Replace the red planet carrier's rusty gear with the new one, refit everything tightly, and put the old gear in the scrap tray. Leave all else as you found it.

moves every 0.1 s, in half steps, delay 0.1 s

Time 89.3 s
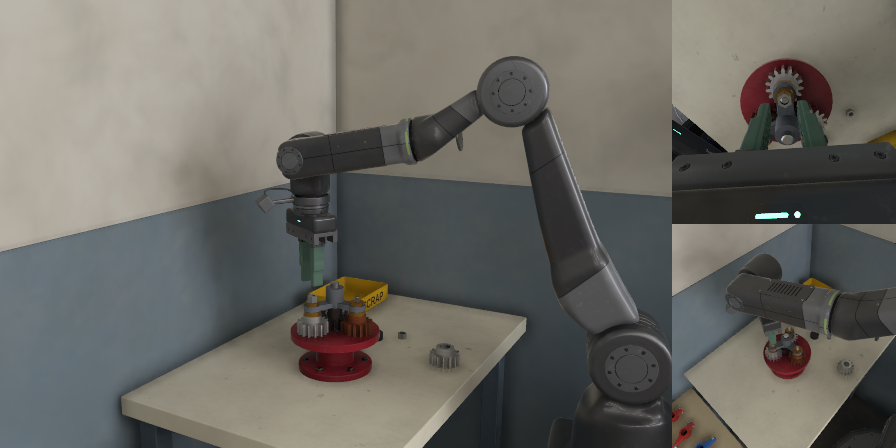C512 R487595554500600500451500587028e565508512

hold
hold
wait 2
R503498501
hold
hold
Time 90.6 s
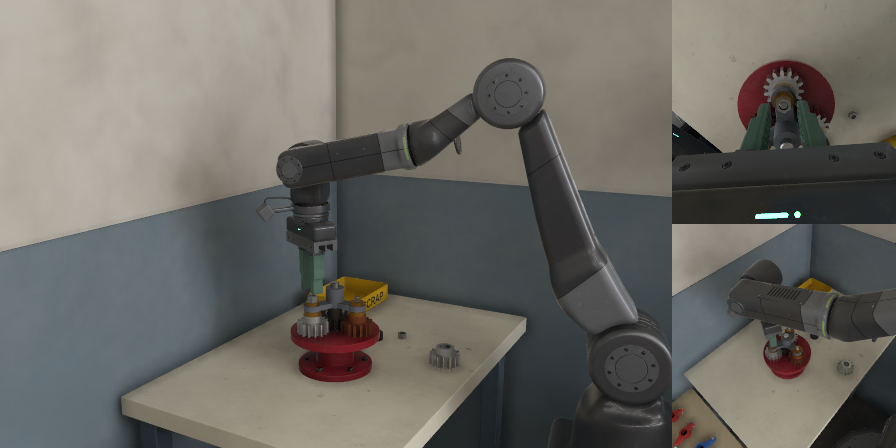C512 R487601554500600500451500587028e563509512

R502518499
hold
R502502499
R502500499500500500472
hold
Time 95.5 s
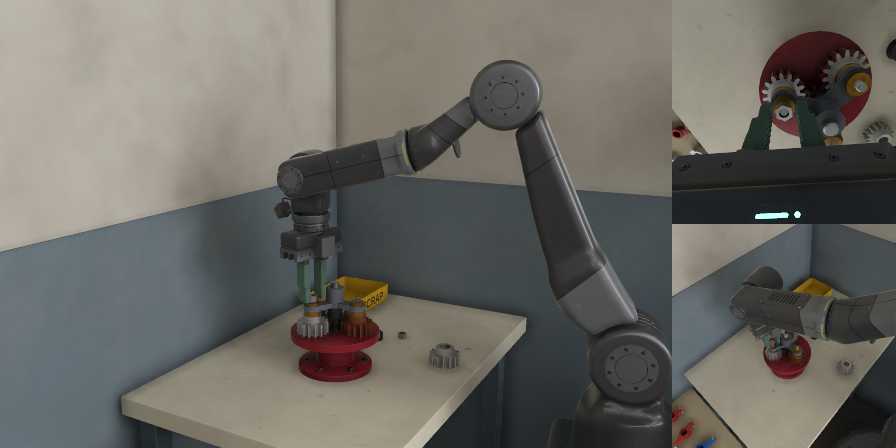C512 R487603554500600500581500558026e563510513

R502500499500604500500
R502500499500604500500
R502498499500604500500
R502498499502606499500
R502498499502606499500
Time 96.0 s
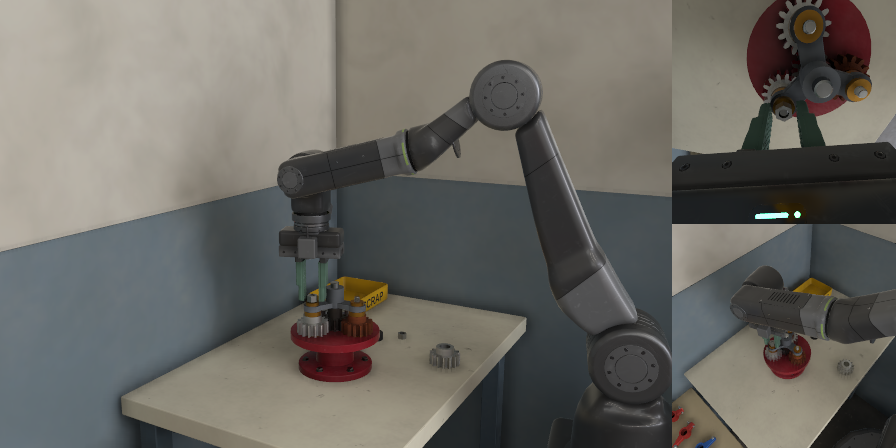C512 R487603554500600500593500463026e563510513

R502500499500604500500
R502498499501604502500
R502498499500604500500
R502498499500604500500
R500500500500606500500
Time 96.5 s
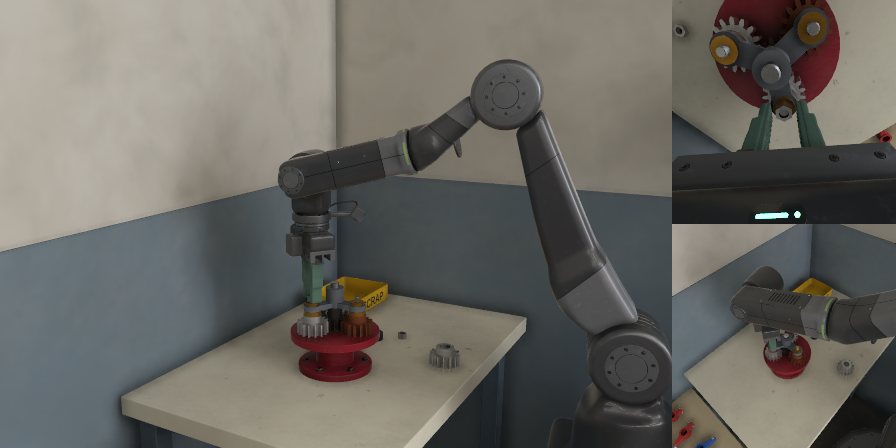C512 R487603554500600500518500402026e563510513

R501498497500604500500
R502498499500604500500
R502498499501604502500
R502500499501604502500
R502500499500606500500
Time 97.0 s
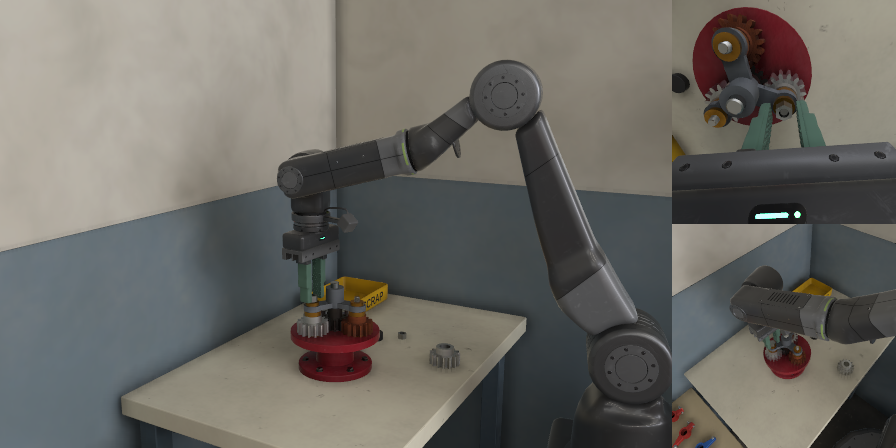C512 R487603554500600500427500432026e563509512

R502498499500606500500
R502498499500604500500
R502498499500604500500
R502500499500604500500
R502498499501604502500
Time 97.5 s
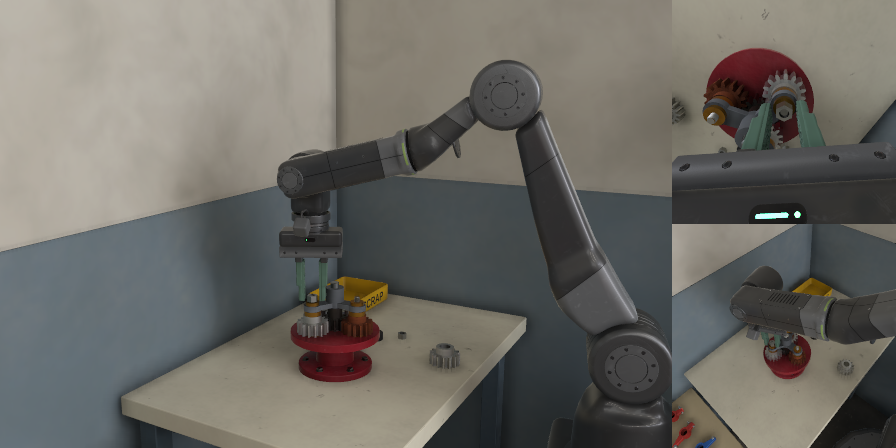C512 R487603554500600500403500526026e563510513

R502498499501606502500
R502498499500606500500
R502500499500596500500
R502500499500560500500
R502498499
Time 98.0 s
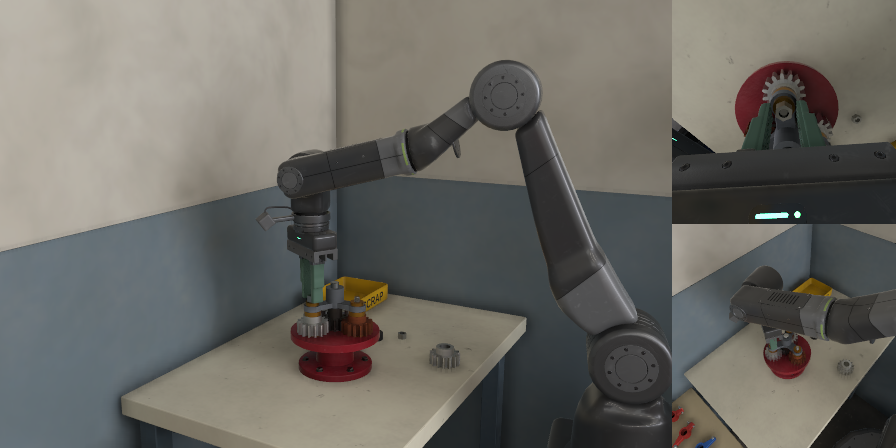C512 R487603554500600500463500593026e563510513

hold
R502498499501500502474
hold
hold
hold
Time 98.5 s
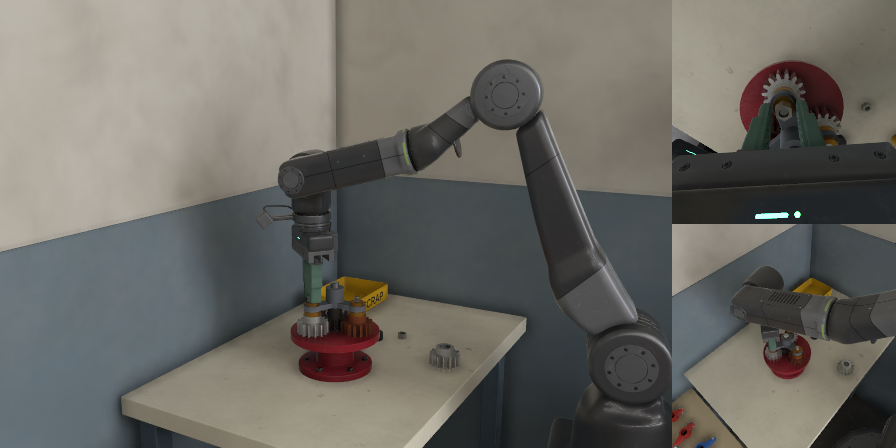C512 R487603554500600500467500595026e563509513

hold
hold
R502498499500492500500
R502498499500454500500
R502498499500416500500
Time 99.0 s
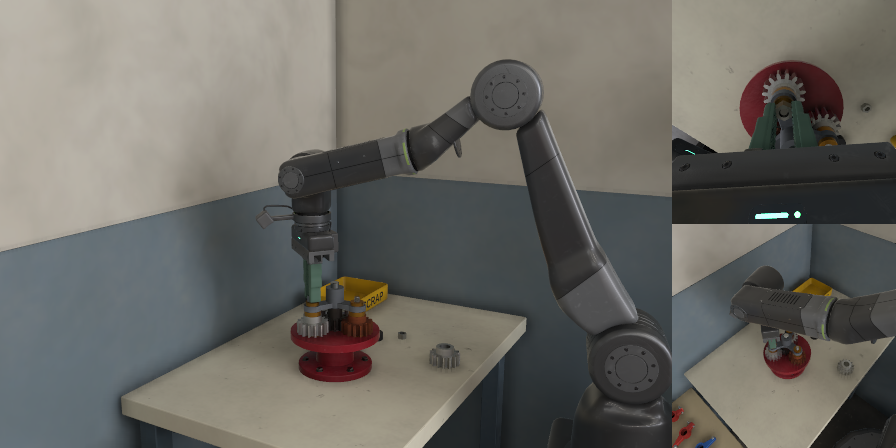C512 R487603554500600500460500592016e563509513

R502498499500400500500
R502498499500396500500
R502498499500394500500
R502498499500394500500
R502498499500396500500
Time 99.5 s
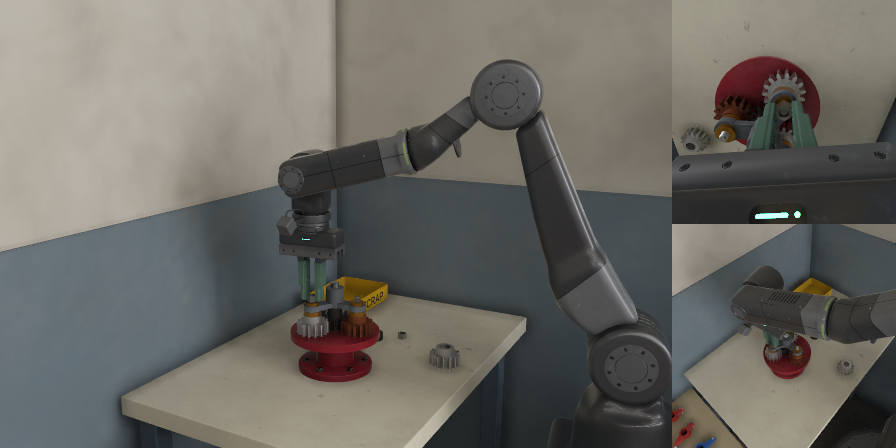C512 R487603554500600500402500519016e563509513

R502498499500396500500
R502498499500396500500
R502498499500396500500
R502498499500394500500
R502498499500394500500
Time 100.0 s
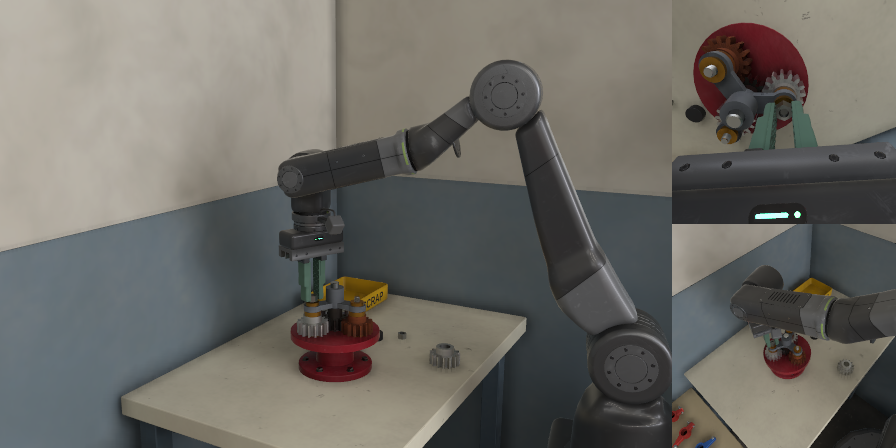C512 R487603554500600500439500421016e563510513

R502498499500396500500
R502498499500396500500
R502498499500396500500
R502498499500396500500
R502498499500394500500
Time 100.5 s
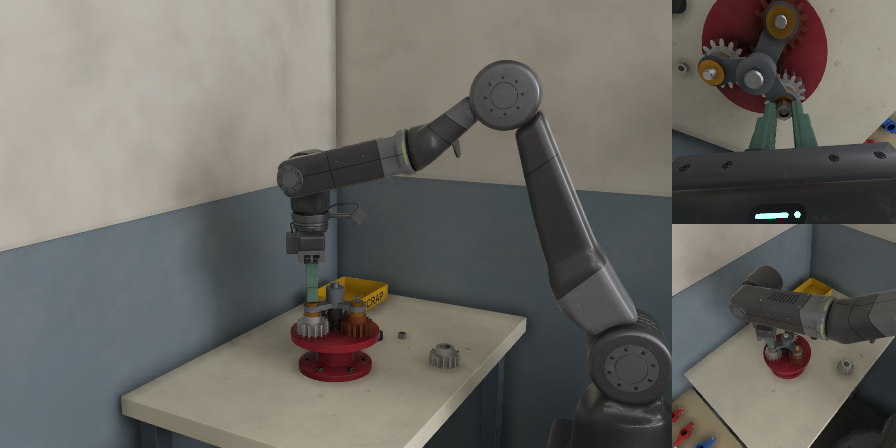C512 R487603554500600500524500403016e563510513

R502498499500394500500
R502498499500396500500
R502498499500396500500
R503498501500396500500
R503498501500396500500
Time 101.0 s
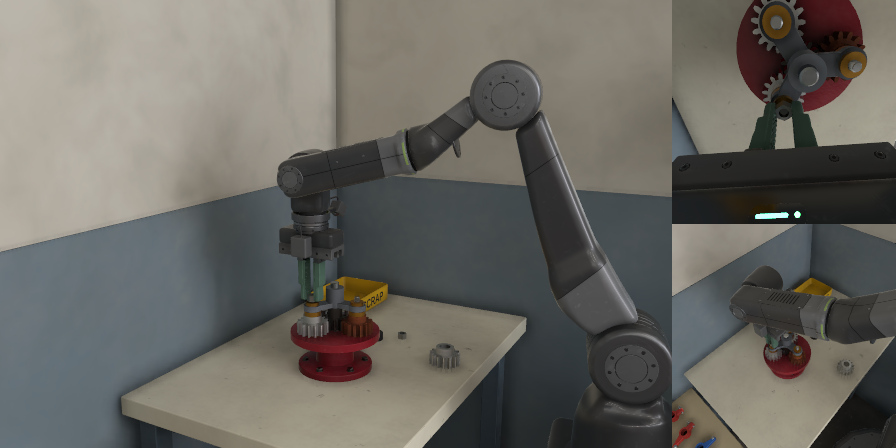C512 R487603554500600500595500469016e563510513

R503498501500394500500
R502498499500394500500
R502498499500396500500
R502498499500404500500
R502498499500440500500
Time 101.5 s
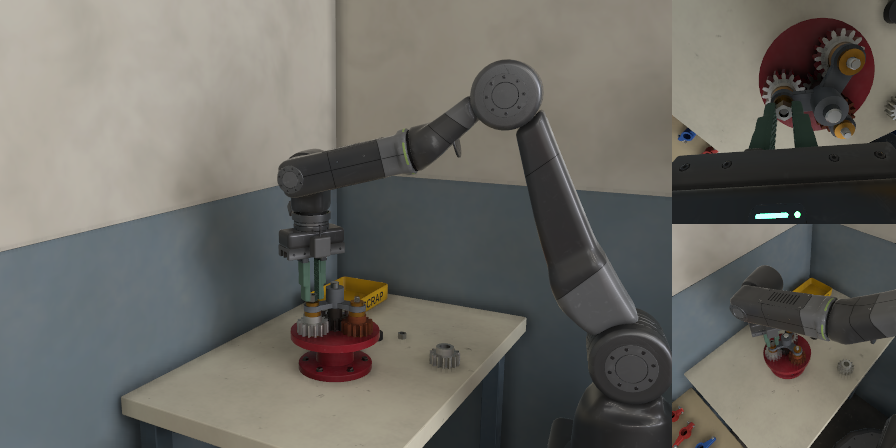C512 R487603554500600500578500563016e563509512

hold
R502500499500496500500
hold
hold
R502500499500502500510
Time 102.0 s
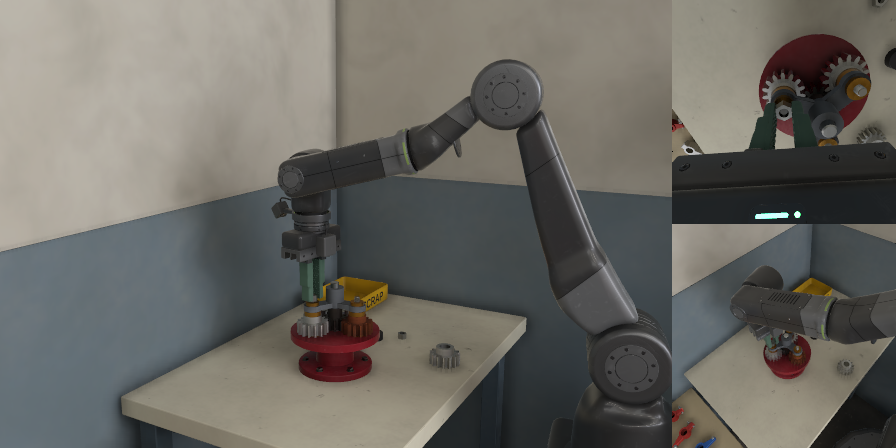C512 R487602554500600500565500576016e563509512

hold
R500500500500500500500
hold
hold
hold
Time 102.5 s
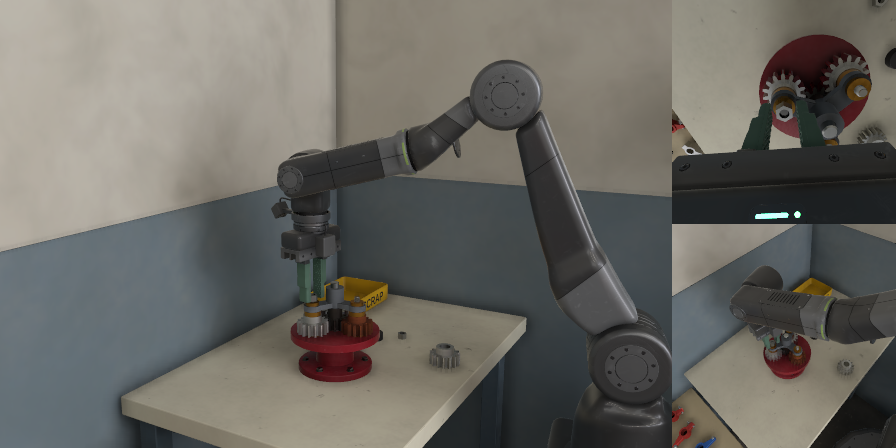C512 R487603554500600500565500576026e563510513

R504496499500508500500
R504498499500544500500
R502498499500584500500
R502498499500602500500
R502498499500604500500
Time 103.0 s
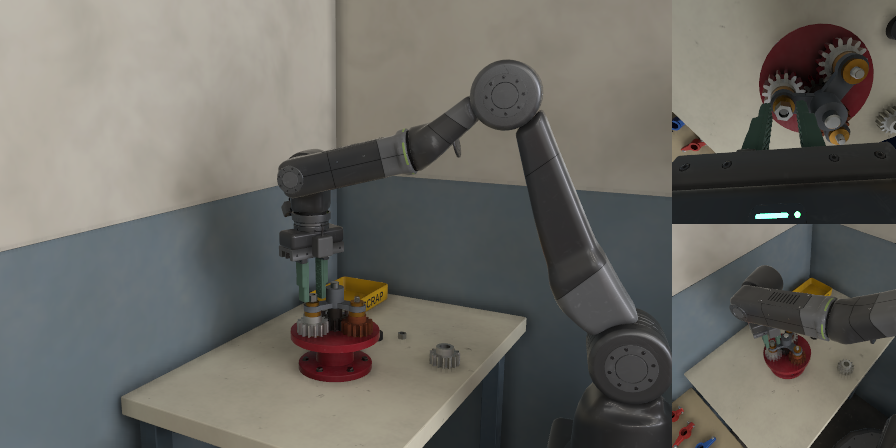C512 R487602554500600500591500541026e563510513

R502500499501604502500
R502500499501604502500
R502498499500604500500
R500498500500606500500
R502498499500606500500
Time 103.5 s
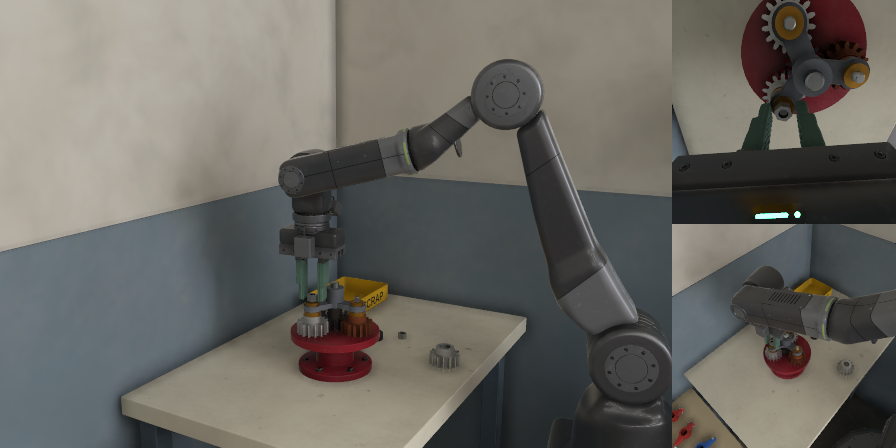C512 R487603554500600500577501437026e563509512

R502498499500604500500
R502498499500604500500
R502500499500604500500
R502500499500604500500
R502498499500604500500
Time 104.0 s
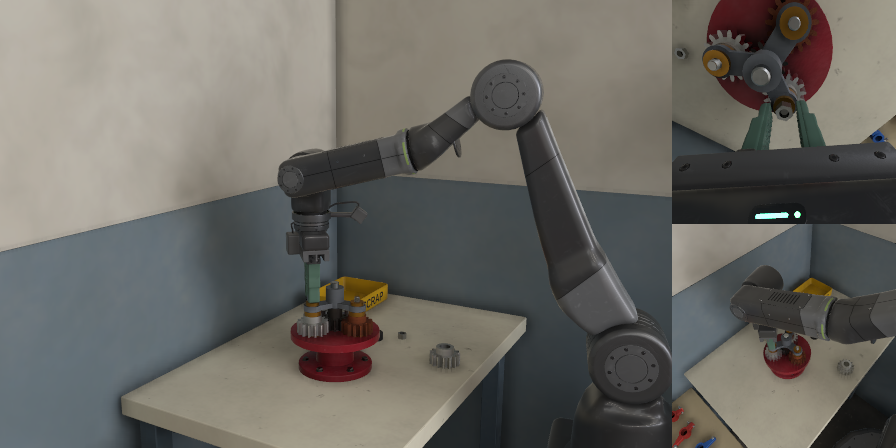C512 R487603554500600500498500400026e563510512

R502498499500606500500
R502498499500606500500
R502500499501604502500
R502500499501604502500
R502498499500604500500
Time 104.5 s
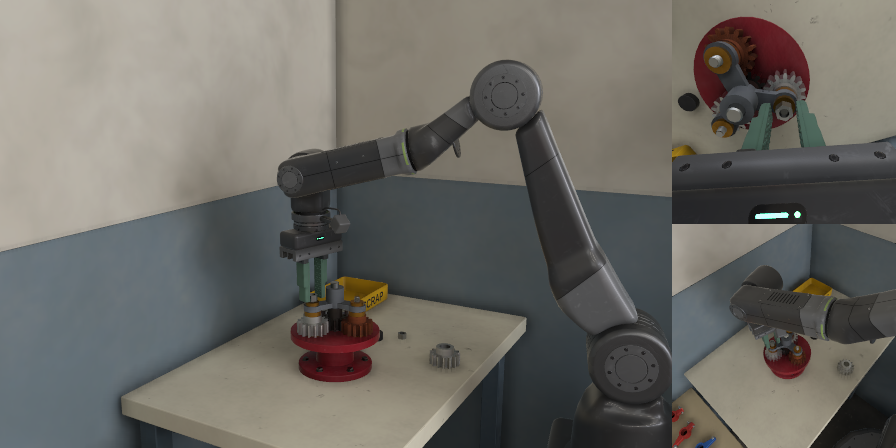C512 R487603554500600501414500448026e563509512

R502498499500604500500
R502498499500604500500
R501498497501606502500
R502498499501606502500
R502498499500604500500
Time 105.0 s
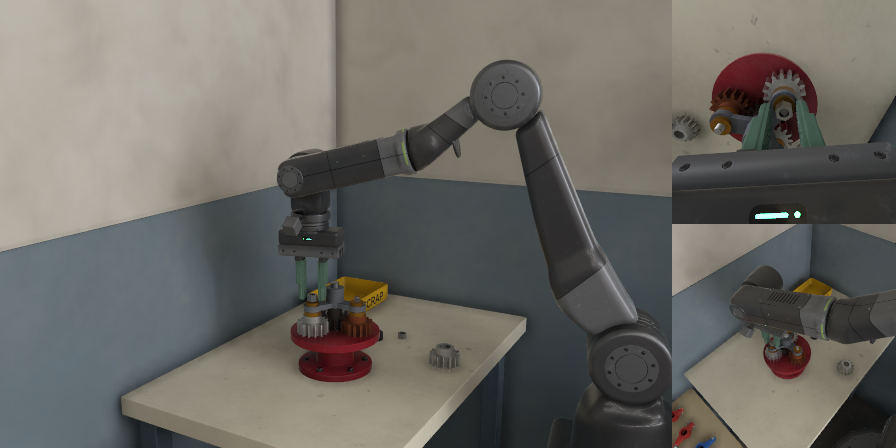C512 R487603554500600500411500545026e563509512

R502500499500604500500
R502500499500598500500
R502498499501560502500
R500498500501520502500
hold
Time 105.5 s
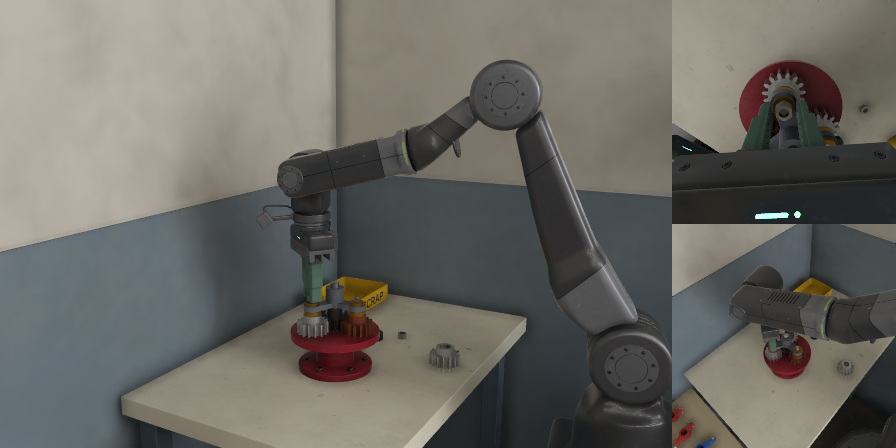C512 R487603554500600500467500594026e563509512

R502498499500500500474
hold
hold
hold
hold
R502500499
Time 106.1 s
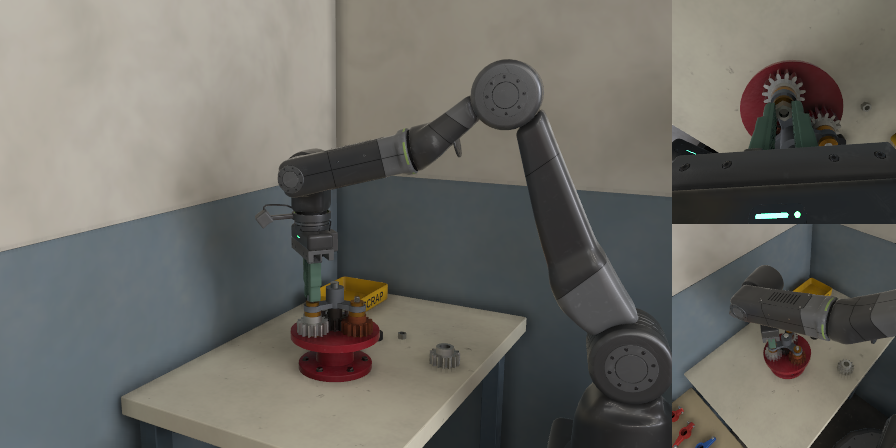C512 R487602554500600500467500595016e563509512

R502500499500492500500
R502500499500454500500
R502500499500416500500
R502500499500400500500
R502500499500396500500
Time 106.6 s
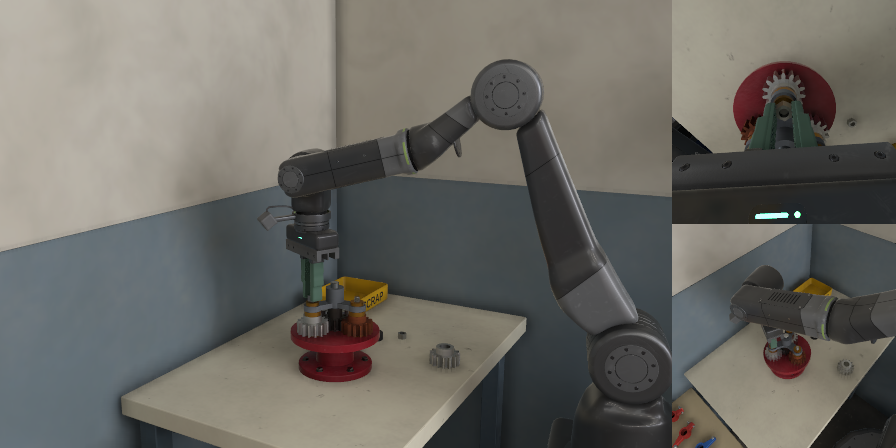C512 R487602554500600500430500572016e563509512

R502500499500394500500
R502500499500394500500
R502500499500396500500
R502500499500396500500
R502500499500396500500
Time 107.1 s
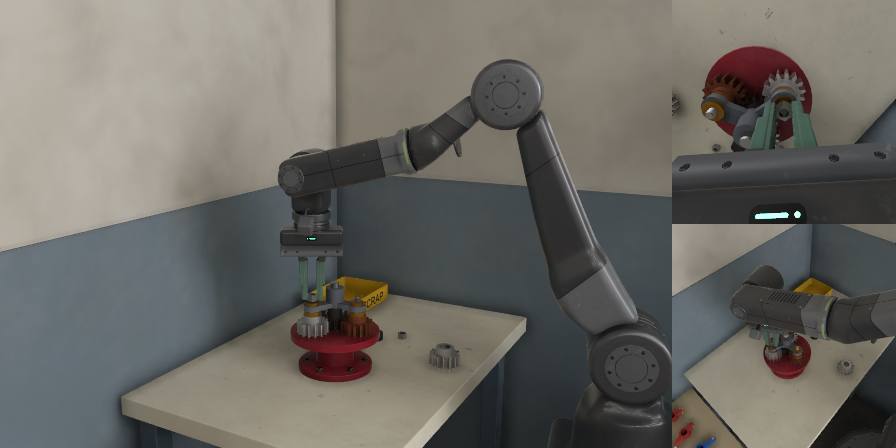C512 R487602554500600500405500470016e563509513

R502500499500396500500
R502500499500394500500
R502500499502394499500
R502500499502396499500
R502500499500396500500
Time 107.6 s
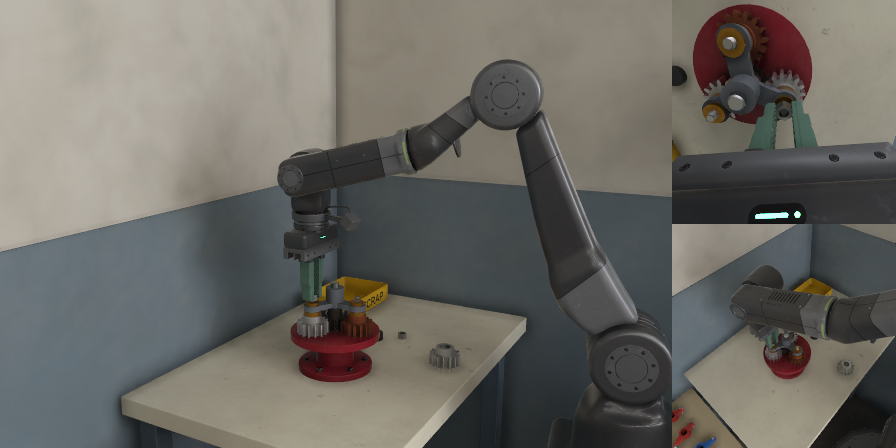C512 R487602554500600500465500406016e563509513

R502500499500396500500
R502500499500394500500
R502500499500394500500
R502500499500396500500
R502500499500396500500
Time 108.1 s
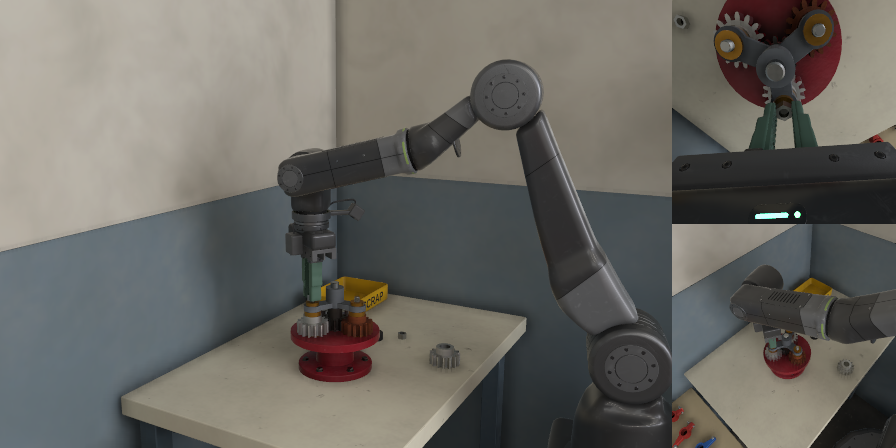C512 R487602554500600500561500421016e563509513

R502500499500396500500
R502500499500396500500
R502500499500394500500
R502500499500394500500
R502500499500396500500
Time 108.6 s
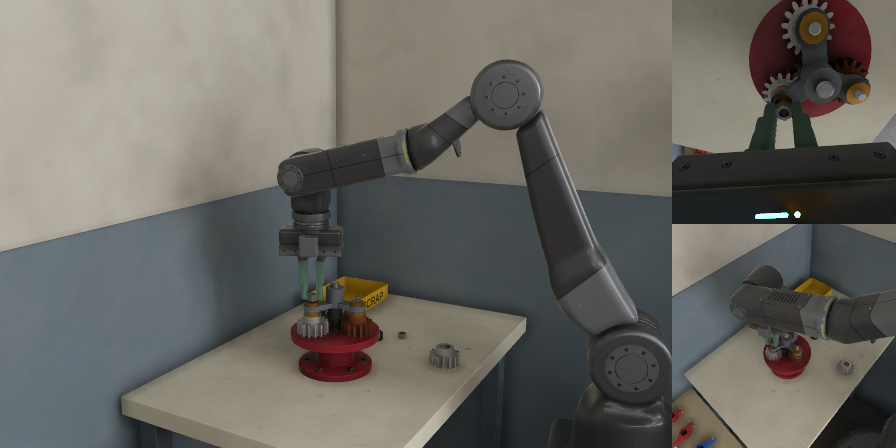C512 R487602554500600500600500509016e563509513

R502500499500396500500
R502500499500402500500
R502500499500440500500
R502500499500480500500
hold
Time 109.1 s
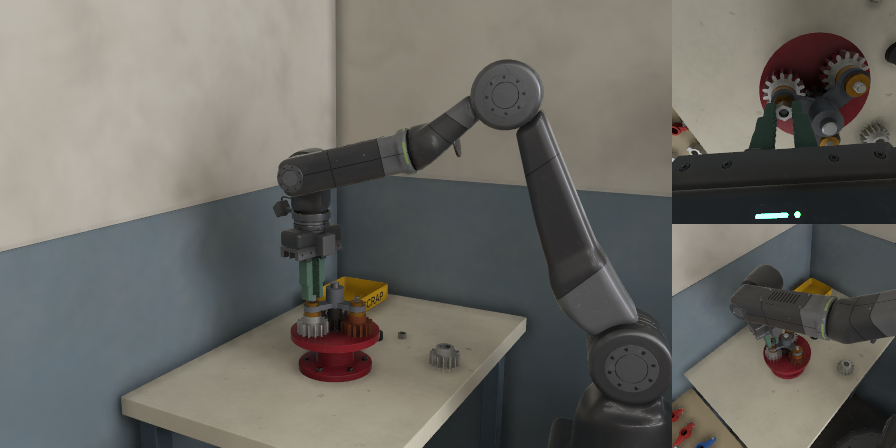C512 R487602554500600500565500576016e563509513

hold
R502500499500500500510
hold
hold
hold
R502498499500508500500
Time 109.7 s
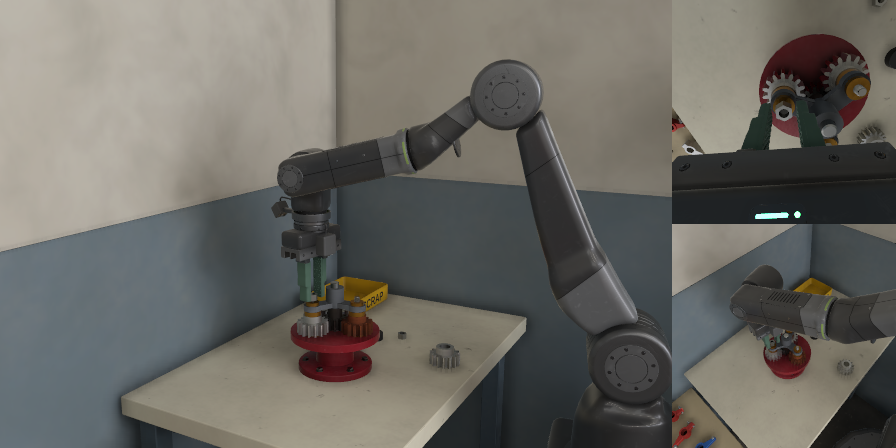C512 R487602554500600500565500576026e563510513

R502498499500546500500
R502498499500584500500
R502498499500600500500
R502498499500604500500
R502498499502606499500
